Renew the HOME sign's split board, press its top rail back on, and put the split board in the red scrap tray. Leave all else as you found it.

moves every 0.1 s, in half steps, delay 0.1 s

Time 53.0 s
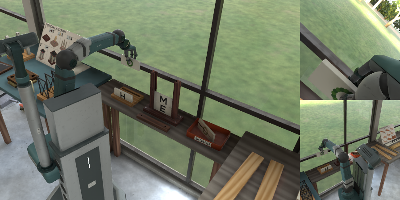C537 R477713636500600500561499579008t514537624i521560626m503560625e409668541

R499418497
R499440497
R498468499
hold
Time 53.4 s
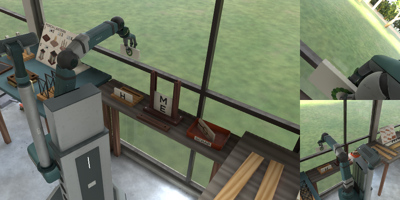C537 R477698636500600500561499579008t514537624i521560626m503560625e410668542

hold
hold
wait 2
B494500500
B484500500
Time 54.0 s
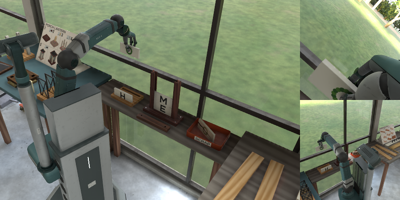C537 R477698636500600500561500579008t514537624i521560626m503560625e410668542

B471500500
R503498497 B460500500
B451500500
B443500500
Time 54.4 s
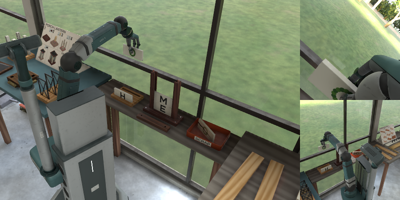C537 R485698626500600500561500579008t514537624i521560626m503560625e420668531

B436500500
B431500500
B429500500
B430500500
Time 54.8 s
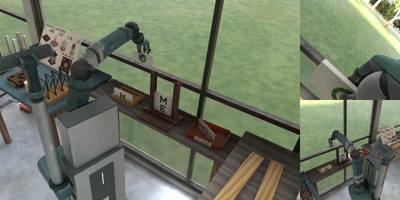C537 R502697606500600500561500579008t514537624i521560626m503560625e438668510

B432500500
B437500500
B443500500
B452500500
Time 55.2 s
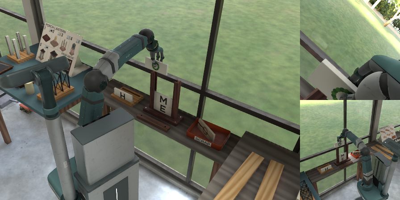C537 R520697586500600501561499579008t514537624i521560626m503560625e455668490

B462500500
B473500500
B485500500
hold
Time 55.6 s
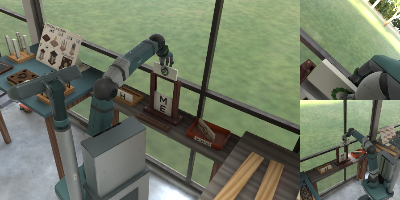C537 R529697575500600501561499579008t514537624i521560626m503560625e463668481

hold
hold
hold
hold
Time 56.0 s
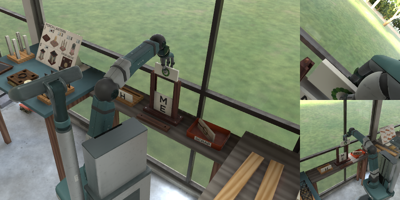C537 R529697575500600500561500579008t514537624i521560626m503560625e463668481

hold
R503502528496498505500
R504508556493498508500
R506522565492498510500
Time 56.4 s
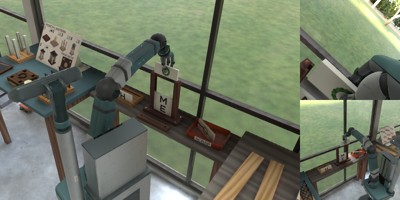C537 R530698580497600498560503580008t514537624i521560626m503560625e467670487

R503528547494498506500
R501524523497500503500
R503520511
R501514504
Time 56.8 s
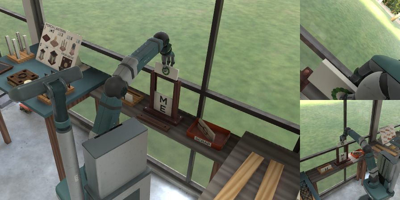C537 R531703586494600495560508580008t514537624i521560626m503560625e470673494

R501510503
R503508505
R504506506
R501506503506500496500
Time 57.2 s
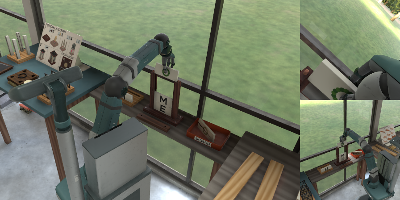C537 R531705587494600495560508580008t514537624i521560626m503560625e471674494

R497510497511500493500
R493510489514500490500
R493512489514500490500
R496510494
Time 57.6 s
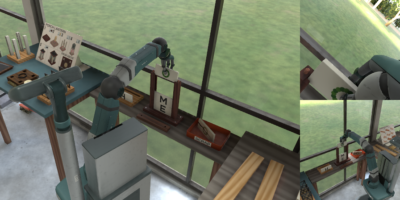C537 R530707586500600503560497580008t514538624i521561626m503560625e466670487

R499504497503500497500
hold
hold
R498520499
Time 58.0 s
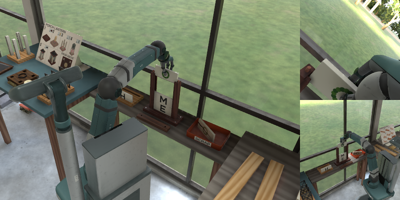C537 R530708586501600505560495580008t514538624i521561626m503560625e465670486

R498546499503500499500
R498562499503500497500
R499566497504498495500
R498568499504498495500
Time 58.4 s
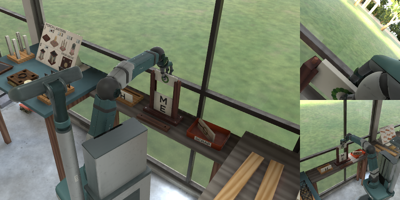C537 R530719586503600507559493580008t514537624i521560626m503560625e464669484

R498568499505500497500
R499566497505500497500
R499562497503500497500
R499548497
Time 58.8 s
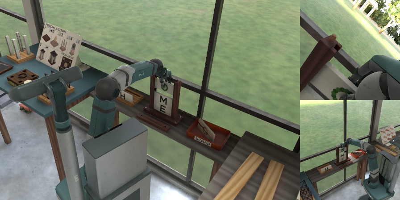C537 R530732585505599510559489580008t514537624i521560626m503560625e463669483

R500532500
R500516500
hold
hold
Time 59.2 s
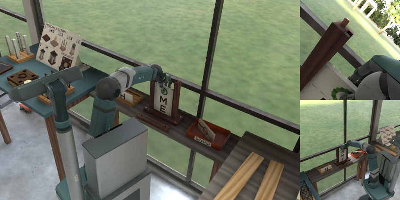C537 R530737585505599510559489580008t514537624i521560626m503560625e464669484

Rt500506498i500497499m500497499
Rt500502500i500499500m500499500
Rt500499500i500501500m500501500
Rt500497500i500503500m500503500
Rt500495500i500505500m500505500
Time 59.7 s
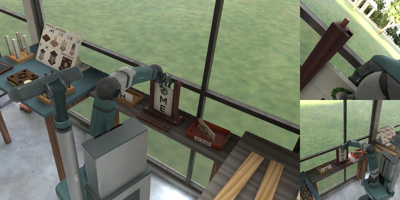C537 R530737585505599510559489580010t514536625i521561626m503561626e464669484

Rt500487499i500509499m501510499
Rt501490500i500506500m501506500
Rt501494500i500503500m501503500
hold
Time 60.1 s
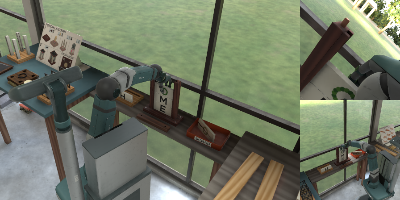C537 R530737585505599510559489580029t514526624i521569626m503570625e464669484

hold
R500496500m500499500
R501478503497500503500
R501456503494502506500
R500438500491502509500
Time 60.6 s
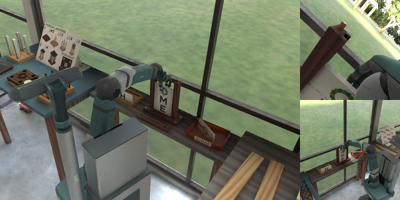C537 R530732586503600508559492580029t515525625i521569626m504568625e464669485

R495434490488502511500
R474452464491502508500
R451480437496502505500
R439510423
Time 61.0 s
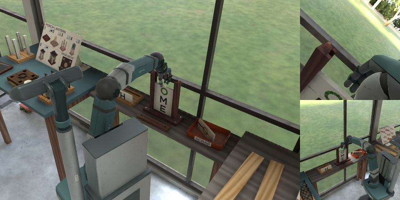C537 R525723579498600502561499580029t515525625i521569626m504568625e461668480

R443534426
R455566441
R466586457
R478598472
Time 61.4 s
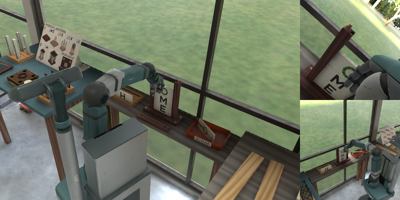C537 R515735566498600503561499580029t515525625i521569626m504568625e452666468

R484594480
R487576483
R491554489
R496530494
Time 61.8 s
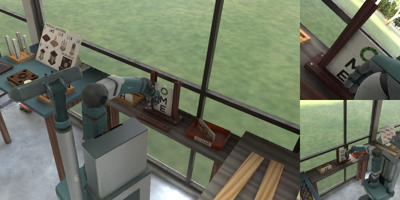C537 R512751562498600502561500580029t515525625i521569626m504568625e453666468

hold
hold
hold
B503500500
B510500500
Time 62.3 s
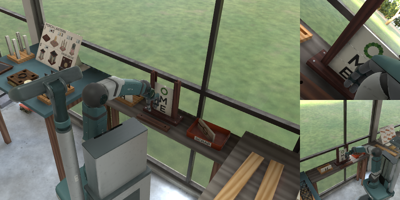C537 R512752562497600502561500580029t515525625i521569626m504568625e453666469

B522500500
B534500500
B545500500
B554500500
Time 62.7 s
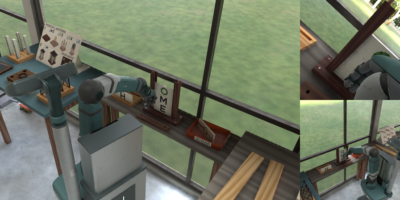C537 R504752572497600502561500580029t515525625i521569626m504568625e445666478

B562500500
B567500500
B570500500
B571500500
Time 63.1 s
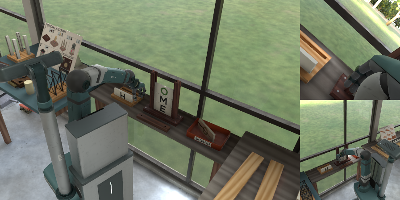C537 R487752592497600502561500580029t515525625i521569626m504568625e427666498

B569500500
B565500500
B559500500
B551500501
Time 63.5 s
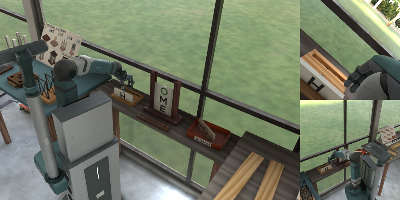C537 R469752612497600502561500580029t515525625i521569626m504568625e410666519

B542500501
B532500500
B520500500
hold
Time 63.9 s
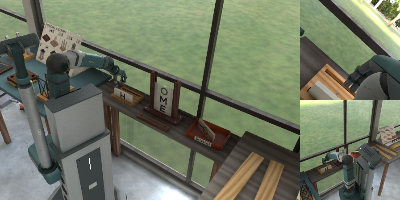C537 R460752623498600502560500580029t515525625i521569626m504568625e401666529

hold
hold
hold
hold
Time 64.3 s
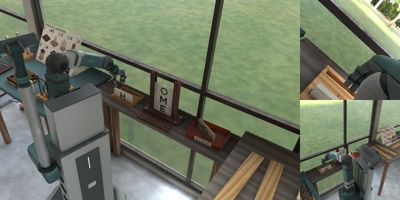C537 R460752623497600502560500580029t515525625i521569626m504568625e400666529

hold
R513514498t500502500i500498500m500499500
R527530494497500497500
R532550492497500497500
R530560493497500497500
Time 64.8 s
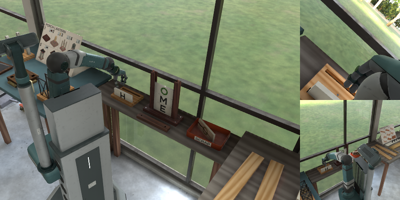C537 R463756622499600501560500580026t515527625i521567626m504568625e403666533

R518562496
R509558497
R503548499
R501540498
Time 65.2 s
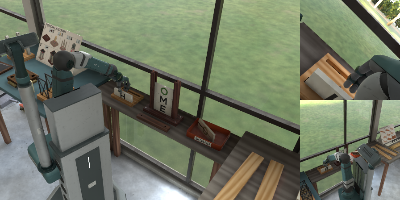C537 R466768622500600500561500579025t515527625i521567626m504567625e408667538

R502524501
hold
hold
hold
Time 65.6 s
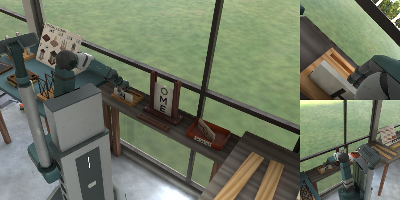C537 R467772622500600500561500579025t515527625i521567626m504567625e409668540

Rt500505500i501497500m500497500
hold
Rt500505500i501497500m500497500
Rt501506500i500497500m500496500
Rt501506500i500497500
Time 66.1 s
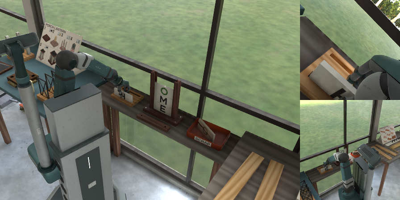C537 R467772622500600500561500579016t515533625i522564626m504564625e409668540

Rt501507499i500496499m500496499
Rt501507499i500496499m500496499
Rt501509498i500496500m500495499
Rt500509498i500497500
